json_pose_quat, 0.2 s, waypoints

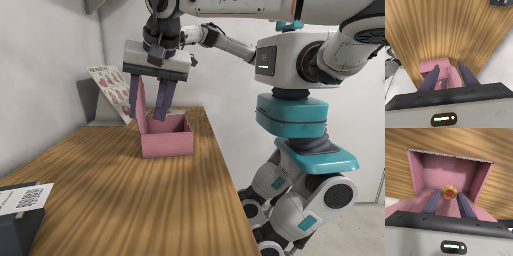R 528 84 114, 23 2 -97, -11 99 -1, 52. L 522 293 166, 27 -42 -86, 96 23 18, 62. Base. Camera 422 812 290, -2 -95 -30, -100 2 -1
{"right": {"position": [0.528, 0.084, 0.114], "rotation": [0.116, -0.056, 0.992, 0.003], "gripper": 0.052}, "left": {"position": [0.522, 0.293, 0.166], "rotation": [0.248, 0.614, 0.745, -0.081], "gripper": 0.062}, "base": [0.000, 0.000, 0.000]}

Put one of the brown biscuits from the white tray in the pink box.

{"right": {"position": [0.533, 0.119, 0.087], "rotation": [0.120, -0.062, 0.991, 0.007], "gripper": 0.050}, "left": {"rotation": [0.248, 0.614, 0.744, -0.081]}}
